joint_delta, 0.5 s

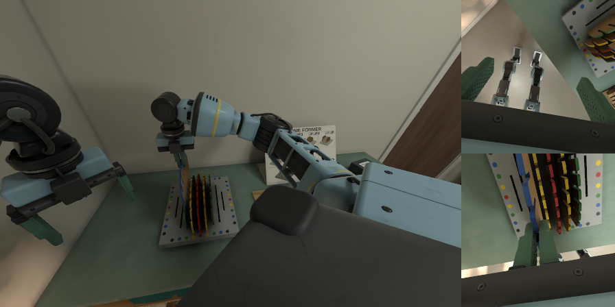R joints 101 43 -72 87 83 -105 82, 538 -279 279, 2 -3 -100, -64 -77 1, 5. L joints 116 6 -78 86 -81 104 -98, 431 -31 357, 0 0 -100, 0 -100 0, 110. Torso joints 483. Base. Head -49 34. Camera 117 -66 623, 54 -62 -56, -75 -66 0

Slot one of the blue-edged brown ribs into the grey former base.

R449441482422442567476495 L500500500501500500500500 B500500500
